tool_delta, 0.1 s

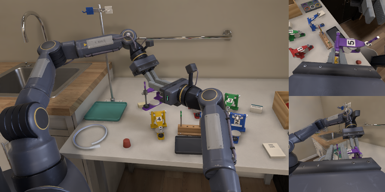R 14 339 762, -69 -1 72, 72 2 69, 22. L 22 402 885, 46 74 -49, -73 0 -69, 11. Camera 615, -3 45 89, 100 7 0

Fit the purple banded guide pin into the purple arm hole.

R500500494499499500500 L501500500501500499489
